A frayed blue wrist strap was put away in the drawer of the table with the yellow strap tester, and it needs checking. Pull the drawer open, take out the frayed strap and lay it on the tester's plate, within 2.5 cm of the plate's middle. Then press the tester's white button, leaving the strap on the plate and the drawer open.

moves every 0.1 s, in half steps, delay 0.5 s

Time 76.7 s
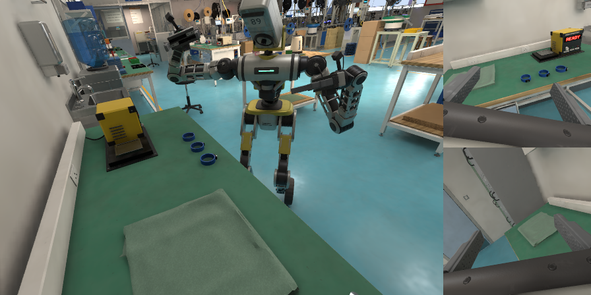C532 R464513454512507401404526490110e429558554 L565556427403507475479538590110e635616472

hold
R500506500e500506502 L500506500
R500518500e500518500 L500518500e500518500
R500532500e500534498 L500532500e500532500
R500546500e499556488 L500546500e498542504
R500552500e498566484 L500552500e499548508
R500550500e499558490 L500548500e499546506
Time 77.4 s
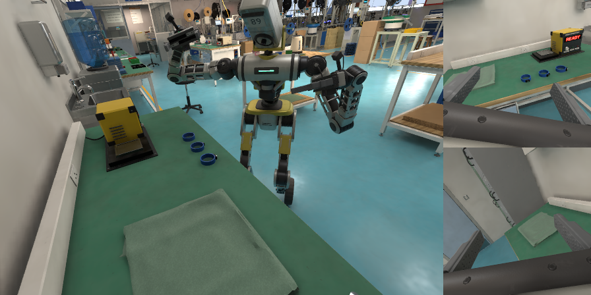C532 R464514454512507401404526491110e429558554 L565557427403507475479538590110e635616472

R500542500e500544498 L500542500e500542502
R500538500e500538502 L500538500e502538498
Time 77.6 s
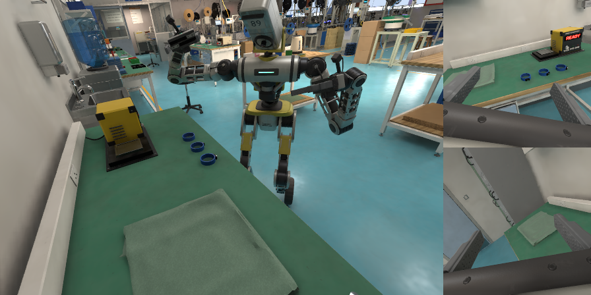C532 R464517454512507401404526491110e429562554 L565561427403507475479538590110e635620472

R500538500e500534504 L500538500e502538498
R500530500e502518516 L500530500e501534490
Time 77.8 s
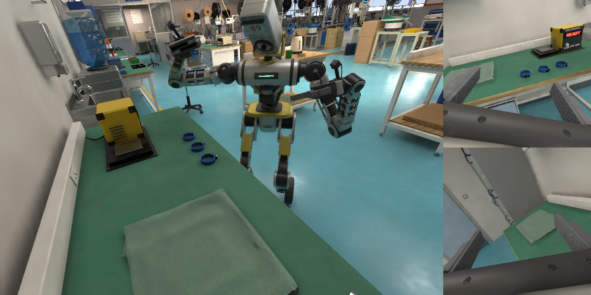C532 R464523454512507401404526490110e429570552 L565567427403507475479538590110e635625473

R500514500e502498520 L500516500e501520488
Re501496510
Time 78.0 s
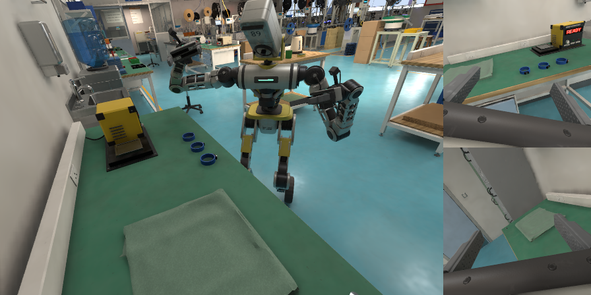C532 R464528454512507401404526490110e429575552 L565571427403507475479538590110e635630474

hold
hold
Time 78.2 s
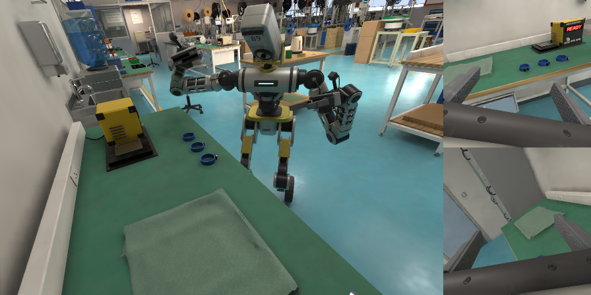C532 R464532454512507401404526490110e429579552 L565576427403507475479538590110e635634473

hold
L494516487493500495500
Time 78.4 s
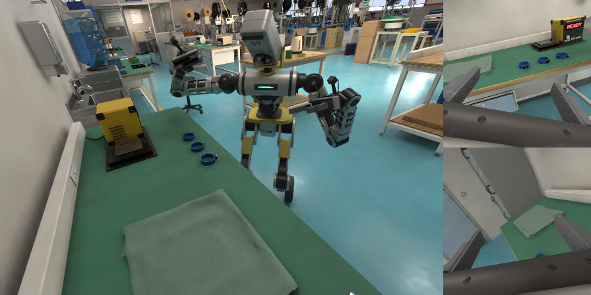C532 R464534454512507401404526490110e429579554 L565578427403507475479538590110e635637472

L490536469487500487500
L487554453482500482500
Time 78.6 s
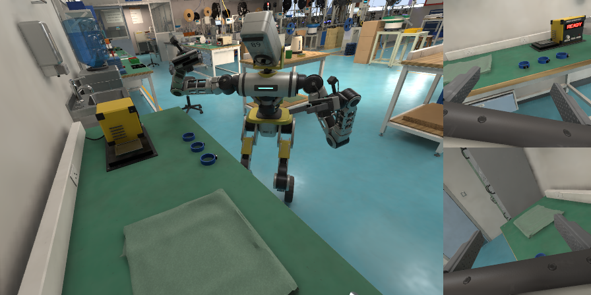C532 R464534454512507401404526490110e429579554 L565577427403507475479538590110e635637472

L481566442477500478486
L481574436473498475500
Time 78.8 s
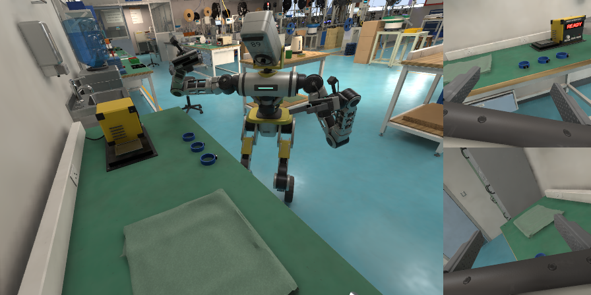C532 R464534454512507401404526490110e429579554 L565578427403507475479538590110e635637472

L480574434473498475478
L480574434473500475500e489500489
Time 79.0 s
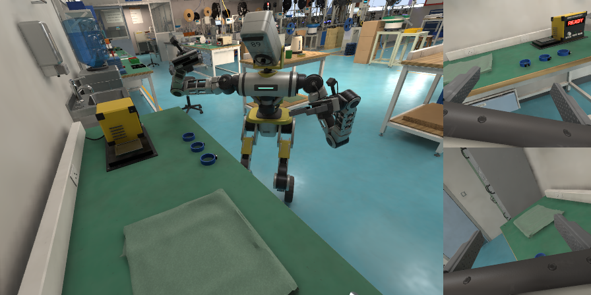C532 R464534454512507401404526490110e429579554 L564581424404510474481543588110e635637472

L483574436473500475487e487500487
L483572436473498475500e486498485
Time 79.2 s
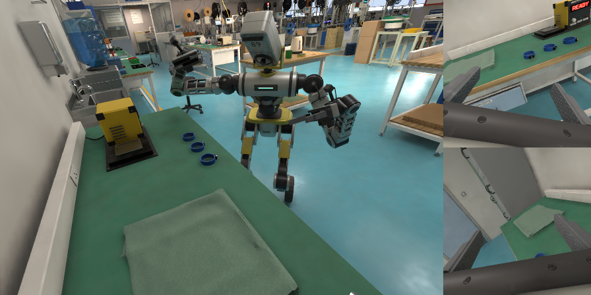C532 R464534454512507401404526490110e429579554 L562589418405516474485552584105e635637472

L480572434473498475486
L480572434473498475500
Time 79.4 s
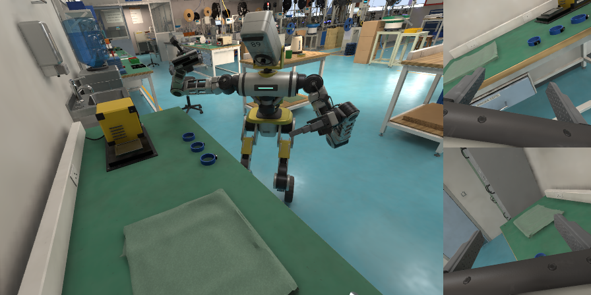C532 R464534454512507401404526491110e429579554 L560597410407522471490562578083e634636471

L482572434473498475487
L482572434473498475500
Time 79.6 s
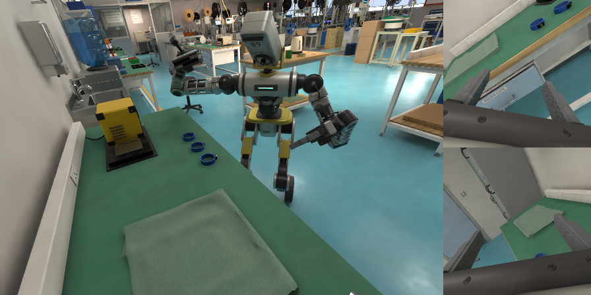C532 R464534454512507401404526491110e429578555 L558605403409527469497570571070e633636470

L482572434473498475500
L482570434473498475500e466496482
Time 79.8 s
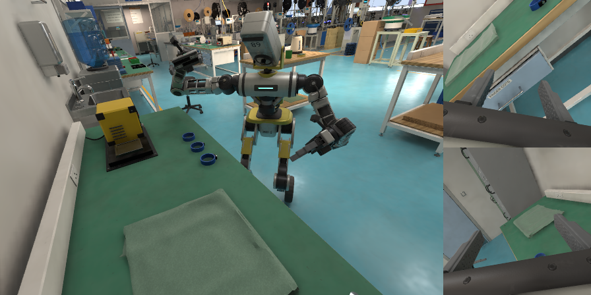C532 R464534454512507401404526491110e429578555 L556613396412533465504577563056e631636468

L482570434473500475500
L480570434473500477500
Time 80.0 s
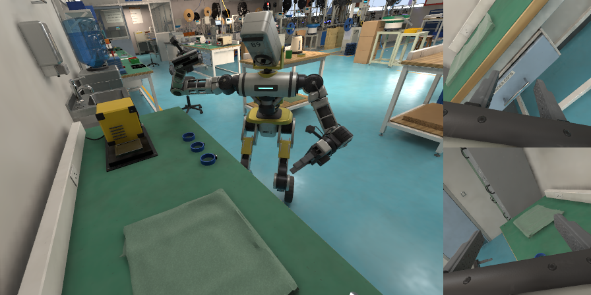C532 R464534454512507401404526491110e429578555 L553621388415537462511583555043e629635466

L483566436473498477500
L486554447478498480500
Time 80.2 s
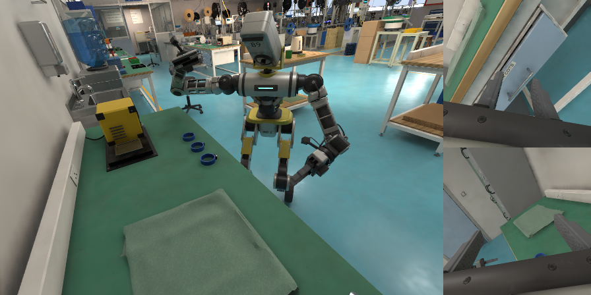C532 R464534454512507401404526491110e429578555 L551630381419541457519586546043e627635464

L492538461484498486500
L496518478
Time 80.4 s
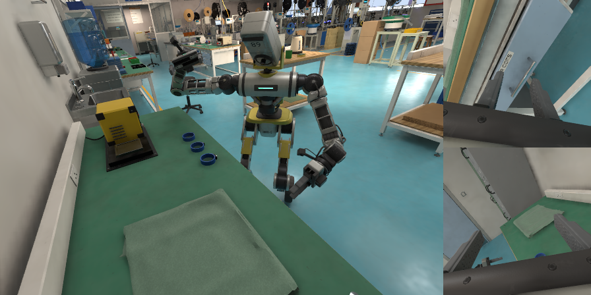C532 R464534454512507401404526491110e429579554 L549638374423544453528589537043e623634461

L499504492498498498500
hold
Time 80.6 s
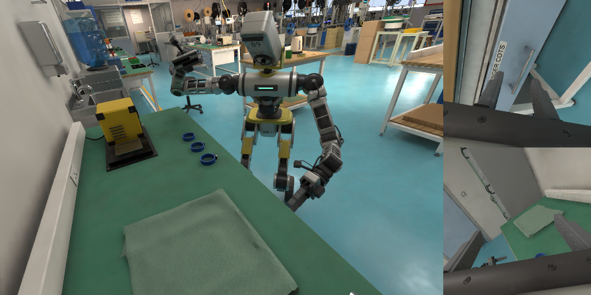C532 R464534454512507401404526491110e429579554 L547645367427546449536589528043e619633459

hold
L487510491
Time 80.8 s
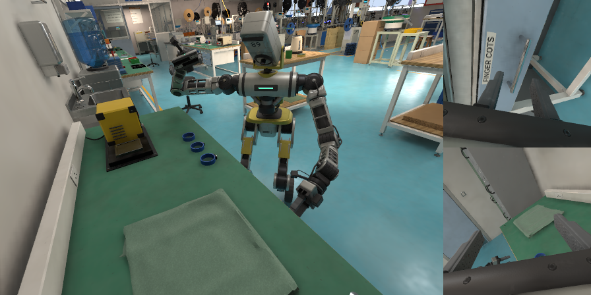C532 R464534454512507401404526491110e429579554 L546650362430546446541588522043e616631457

L473518479
L465522472
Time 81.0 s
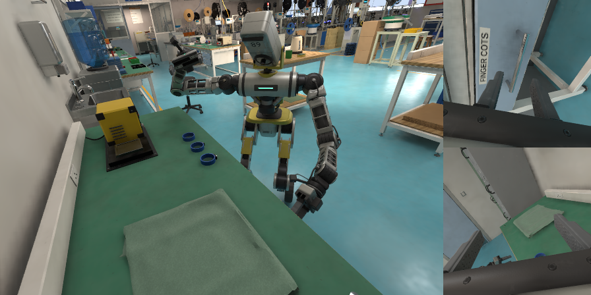C532 R464534454512507401404526491110e429579554 L546651361431546445542588522043e616631456

L465524472
L467524474
